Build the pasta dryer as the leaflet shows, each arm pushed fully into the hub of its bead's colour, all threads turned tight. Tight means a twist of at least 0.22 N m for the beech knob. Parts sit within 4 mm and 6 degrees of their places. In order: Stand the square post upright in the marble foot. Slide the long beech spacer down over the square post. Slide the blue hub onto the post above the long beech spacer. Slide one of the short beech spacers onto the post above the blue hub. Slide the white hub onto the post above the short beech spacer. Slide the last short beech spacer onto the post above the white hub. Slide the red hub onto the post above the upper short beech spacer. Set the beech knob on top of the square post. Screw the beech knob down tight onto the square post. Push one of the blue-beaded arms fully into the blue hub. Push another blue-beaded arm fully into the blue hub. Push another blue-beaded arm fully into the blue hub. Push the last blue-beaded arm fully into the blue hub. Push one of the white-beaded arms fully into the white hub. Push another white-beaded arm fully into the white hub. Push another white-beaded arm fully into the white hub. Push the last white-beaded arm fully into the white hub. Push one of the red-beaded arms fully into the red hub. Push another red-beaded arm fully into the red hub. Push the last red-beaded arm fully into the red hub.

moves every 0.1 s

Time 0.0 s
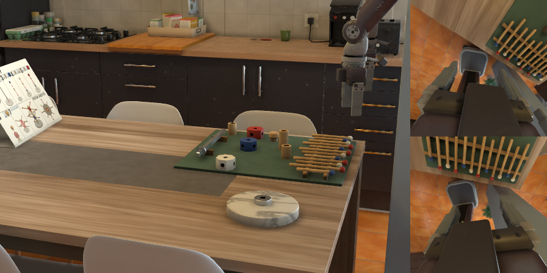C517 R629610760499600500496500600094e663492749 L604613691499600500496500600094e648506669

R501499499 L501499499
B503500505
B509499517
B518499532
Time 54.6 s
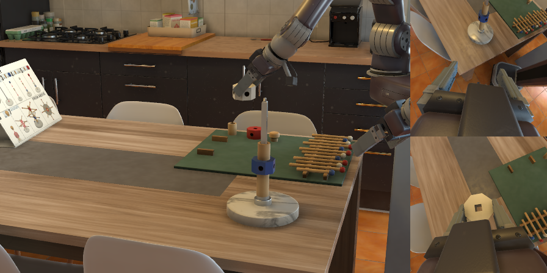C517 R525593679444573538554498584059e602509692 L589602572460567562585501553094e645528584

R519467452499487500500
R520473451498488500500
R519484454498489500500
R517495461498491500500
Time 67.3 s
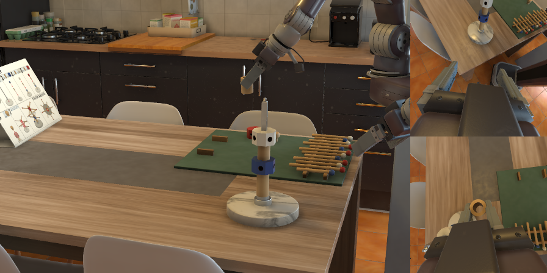C517 R527591688440578518524497597033e605499704 L589602572460567562584501553094e645527584

R514476440498486503500
R514477440498486503500
R515479439498487503500
R514484445499488502500
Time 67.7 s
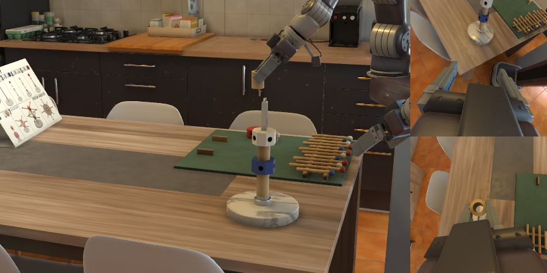C517 R533582662434575504506499600033e612497698 L589602572460567562584501553094e645527584

R512489454499490502500
R508501470499493501500
R504510486499496501500
R502509496
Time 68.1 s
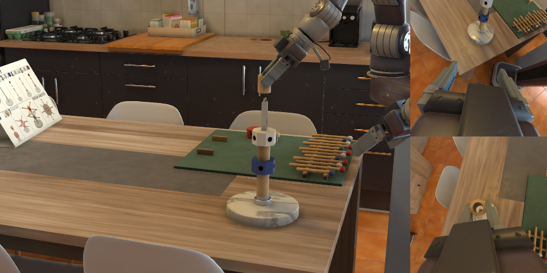C517 R535584651433574498497500600033e612498693 L589603571460567562584501554094e645527584

hold
hold
R501499502
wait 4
R500500502
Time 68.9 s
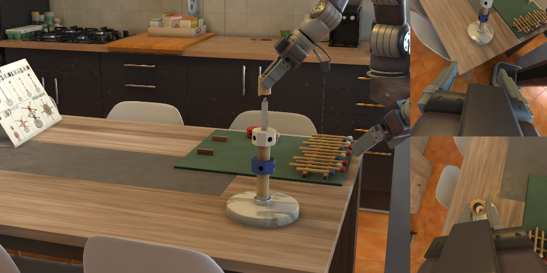C517 R536584651433574498497500600033e612499692 L589602572460567562584501554094e645527584

R500500503
hold
hold
hold
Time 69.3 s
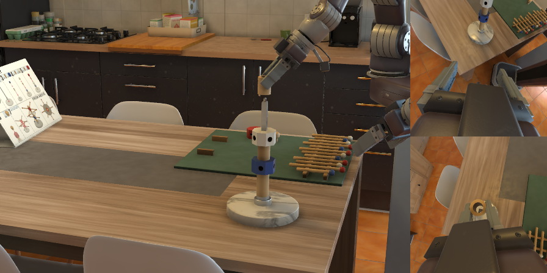C517 R535584651433574498497500600033e612499693 L589602572460567562584501553094e645527584

R502504502e496497496
R503509503e495499494
R502512502e495503494
R501514502e496507495
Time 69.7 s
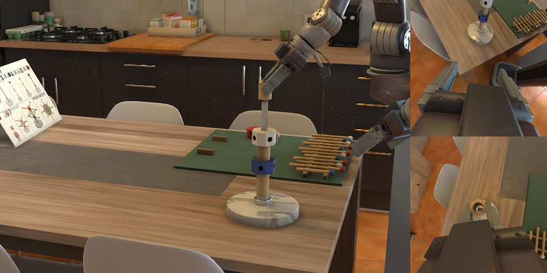C517 R536588651433574498497500600033e611499691 L589603572460567562584501553094e645527583

R500515502e495509495 Le500500500
R501519502
R501528501
R501535500
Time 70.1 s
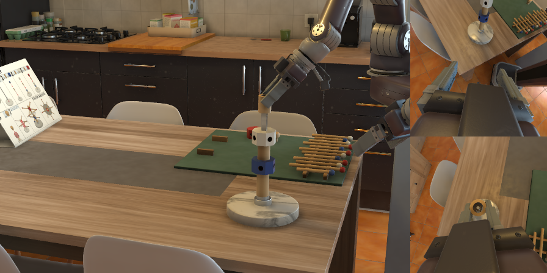C517 R536599651433574498497500600033e608504688 L589602572460567562584501554094e645526583

R500531501
R500523501
R501516502
R501511502
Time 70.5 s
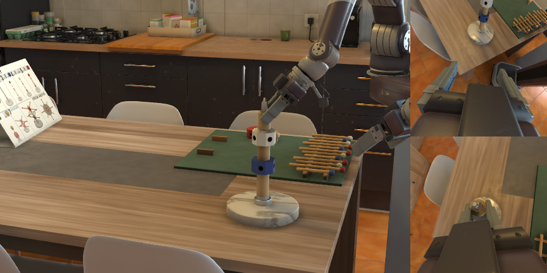C517 R536609651433574498497500600033e604510684 L589602572460567562584501554094e645526583

R501505502
hold
hold
hold
R500500501500500499519
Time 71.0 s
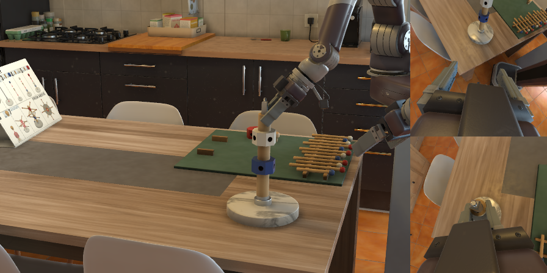C517 R536609651433574498497500600033e604511684 L589602572460567562584501553094e645526583

hold
hold
hold
R507497502
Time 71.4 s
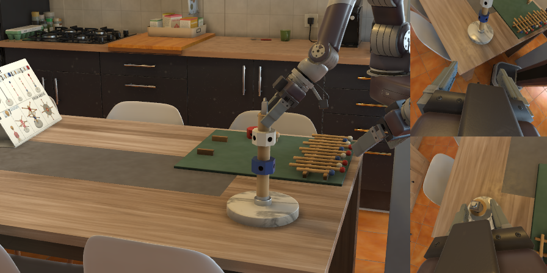C517 R536610651433575498497500600052e604511683 L589602572460567562584501553094e645526583

R519492503
R529493512500501500500
R533501528501502499500
R528510545502504498500
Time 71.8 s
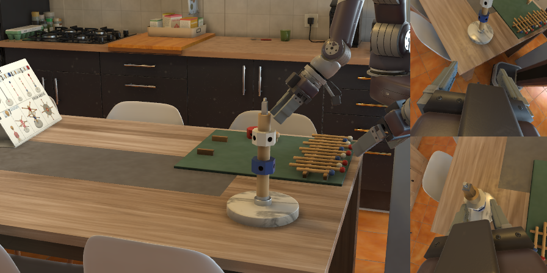C517 R546608656434575499498499600052e610507687 L589602571460567562585501553094e645526583

R516518556502506497500
R507523563503507496525
R502523565503508496500
R499520566502508497500
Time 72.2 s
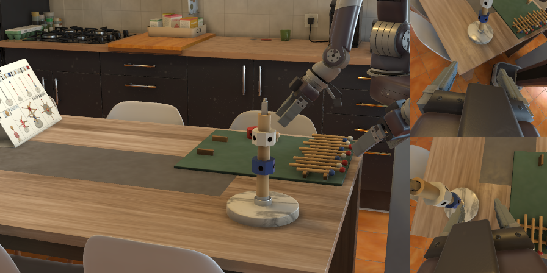C517 R551617681437578507507496600077e608508695 L589602572460567562585501553094e645527583

R498519566502508498500
R497519567502508498500
R496518566501508499500
R496518566501508499500
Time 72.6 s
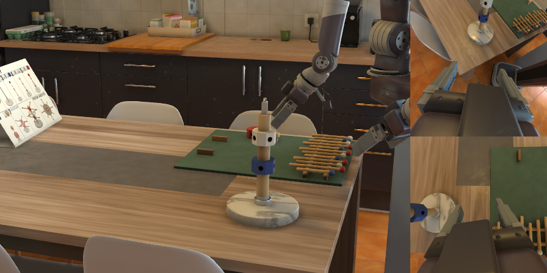C517 R549625708441579515517494598077e603513707 L589602572460567562584501553094e645527583

R497517565501508499500
R497517566501507500500
R498517565500507501500
R499518566500507501500
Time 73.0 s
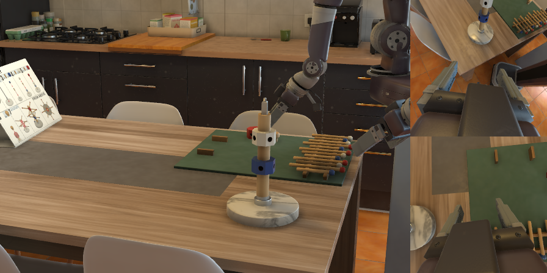C517 R548632735443579521526494596077e599520723 L589602572460567562584501553094e645527583

R500517566500507501500
R501517565500507501500
R501517565500507502500
R502517565500507502500
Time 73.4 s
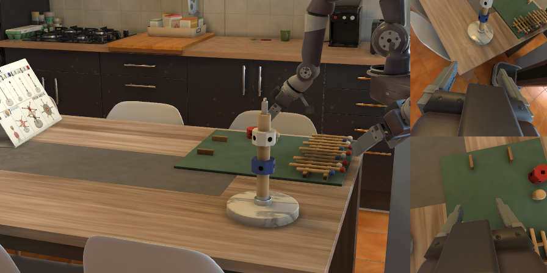C517 R548640762444579525535495594077e597528741 L589602572460567562584501553094e645527583

R502516565500507502500
R503516565500506503500
R504516566500506503500
R505515566500506503500
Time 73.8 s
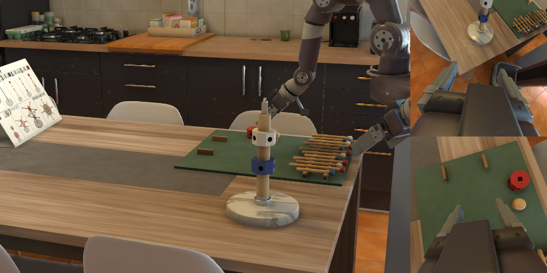C517 R549648789443577529542498591077e599537758 L589602572460567562585501553094e645527583

R506515566500506503500
R506514562501506503500
R506512554501506502500
R506509543501505502500
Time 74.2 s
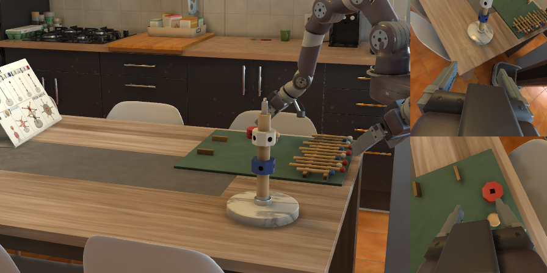C517 R551654814442575533549500587077e602547773 L589602572460567562585501553094e645527583

R505506532
R503503520501502501500e505511506 Le500499500
Re504506500 Le500498500
R502499502
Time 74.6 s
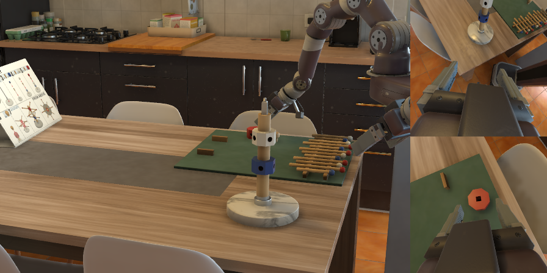C517 R552656824442574535552500586077e604552777 L589602572460567562584501554094e645526583

hold
hold
hold
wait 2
R501499499
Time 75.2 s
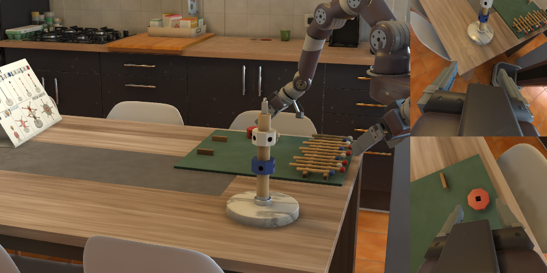C517 R552656824442574535552500585077e604552777 L589602572460567562584501553094e645526583

hold
R501498499
hold
hold
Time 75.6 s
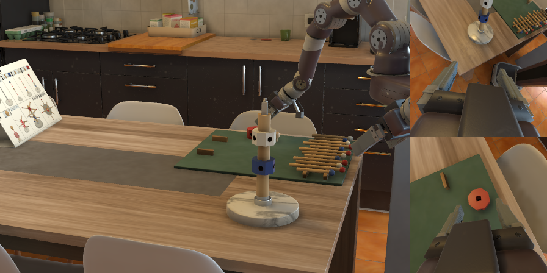C517 R552656823442574535552500585077e604552776 L589602572460567562584501553094e645526583

R495509503
R489518506
R487522508
R488520508
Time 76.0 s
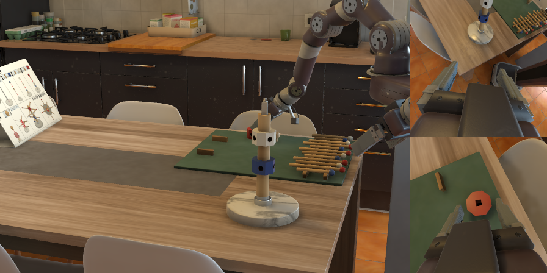C517 R547663826442574535552500586077e601559778 L589602572460567562584501553094e645526583

R490517506
R492513504500500500460
R496507502500500500460
R500501501500500500460
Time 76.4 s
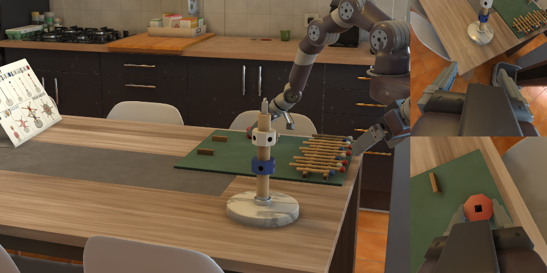C517 R544668828442574535552500586059e599566779 L589602572460567562584501553094e645526583

R501500500500500500490
R501498500500500500490
R501486499500500500490
R500473496500499500500
R496463480499493500500
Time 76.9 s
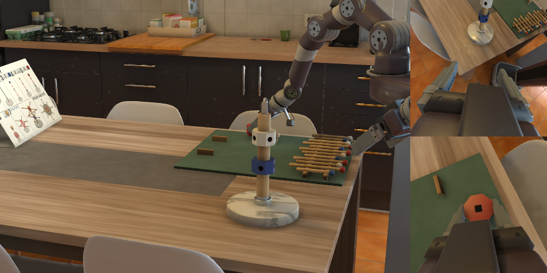C517 R544663827442574535551500586060e599561778 L588602572460567562584501553094e645526583

R493460461498487499500
R490461448498483499500
R489466441497480499500
R489467439497479499500
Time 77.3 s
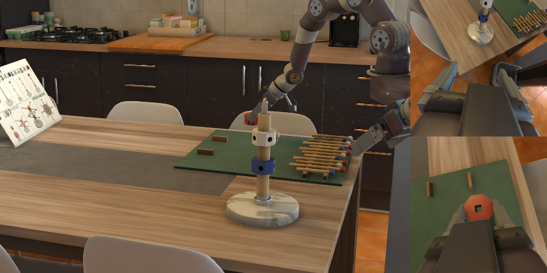C517 R540648808438576519531501595060e597543772 L589602572460567562584501554094e645526583

R491467439497480499500
R492468438498480499500
R493468438498480499500
R494468438498480500500
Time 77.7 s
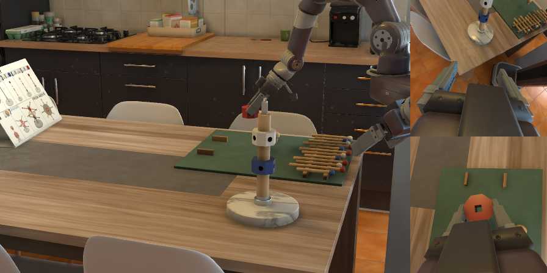C517 R536635782437577500504503600060e596528762 L589602572460567562584501554094e645526583

R495467438498480500500
R496468438498481500500
R497468438498481500500
R498468438498480501500
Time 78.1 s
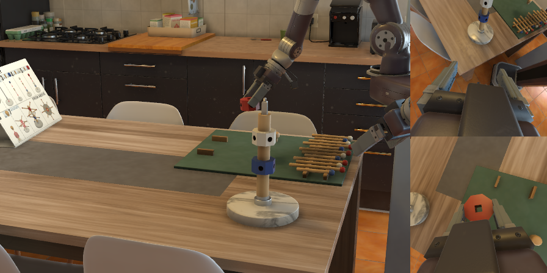C517 R533621756439577482477505597060e596515750 L589602572460567562584501554094e645526583

R498469438498481501500
R499469438498481501500
R500469438499481501500
R501469438499481501500
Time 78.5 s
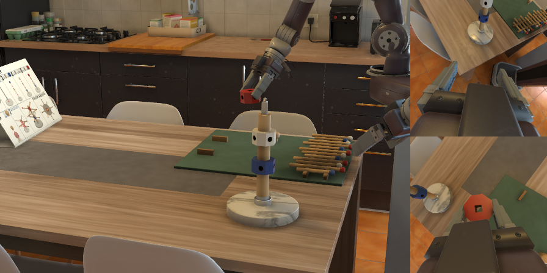C517 R532609730445576466452505588060e598505738 L589602572460567562584501554094e645526583

R502469438499482501500
R502469438499482501500
R503470439499482502500
R504471438499482502500
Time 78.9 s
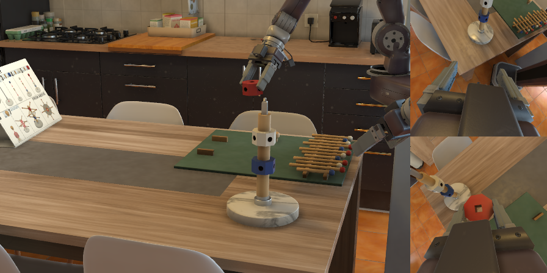C517 R532597704455576453431504573060e601499727 L589602572460567562584501554094e645526583

R505472438499482502500
R506474438499483502500
R507476437499483502500
R507479436499483502500
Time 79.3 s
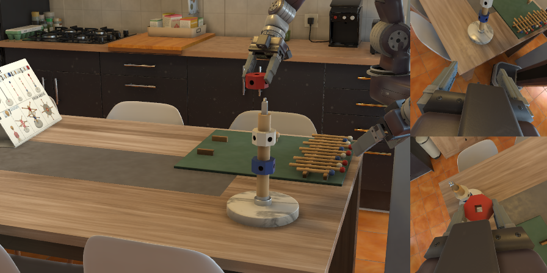C517 R534586677466575443416502554060e603495717 L589602572460567562584501554094e645526583

R508482437499484502500
R508487443499486502500
R507493452499489501500
R505504469499493501500
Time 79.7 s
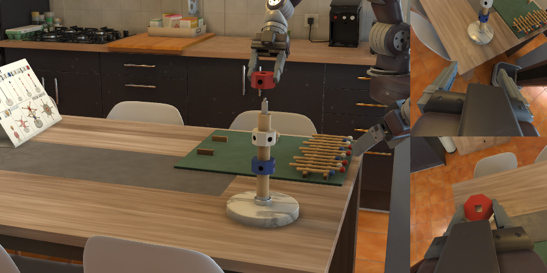C517 R536582653476574437407501536060e602496709 L589602572460567562584501554094e645526583

R503511486499496501500
R502509496
hold
hold
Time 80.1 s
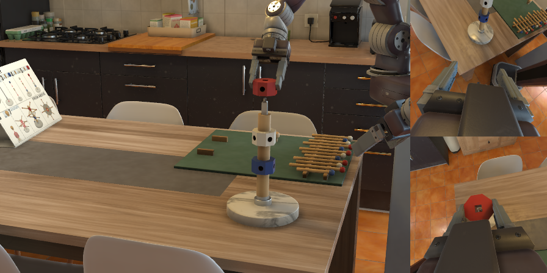C517 R537585649478574436405500533060e599498706 L589602572460567562584501553094e645526583

hold
hold
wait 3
R501499502
hold
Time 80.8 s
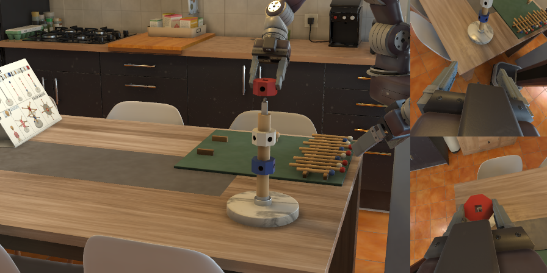C517 R537585649478574436405500532060e599498706 L589602572460567562584501553094e645526583

hold
hold
R501504502
R501508502
R501511502501500500500
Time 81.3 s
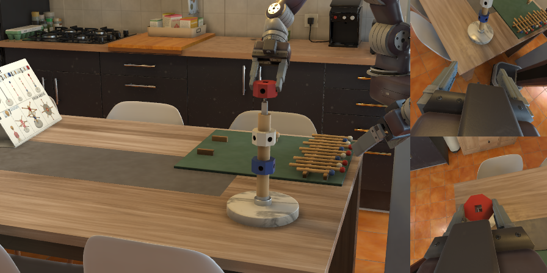C517 R537587649478574436405500532060e599499706 L589602572460567562584501553094e645526583

R500511502
R500513501500500500500
R501514501
R501515501
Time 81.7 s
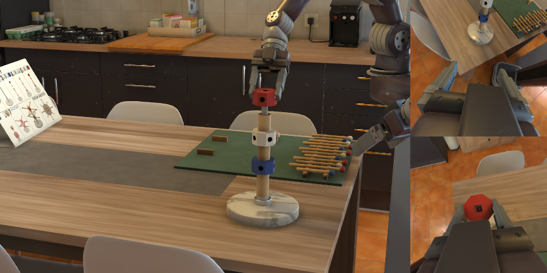C517 R537593649478574437405500532060e596502705 L589602572460567562584501554094e645526583

R501515501
R501513501
R501510501
R501505501
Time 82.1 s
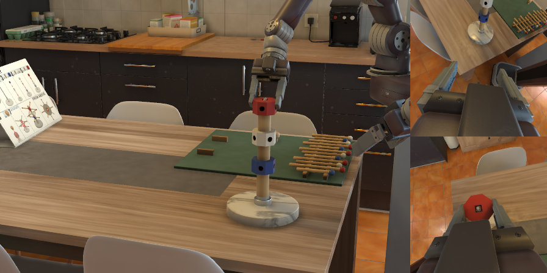C517 R537599649478574437405500532060e593505704 L589602572460567562584501553094e645526583

R501501501
hold
hold
R500500501500500500517 L504500510498501499500
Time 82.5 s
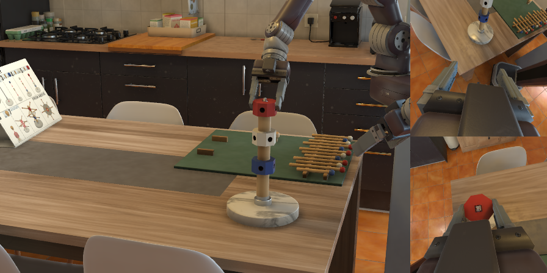C517 R537599649478574436405500532060e593505704 L589603572460568562585501553094e645526583

R501499503 L507502521496501498500
R504496512 L508504534495501496500
R508492524 L508507542494501495500
R512494539500502500500 L507507541494501495500
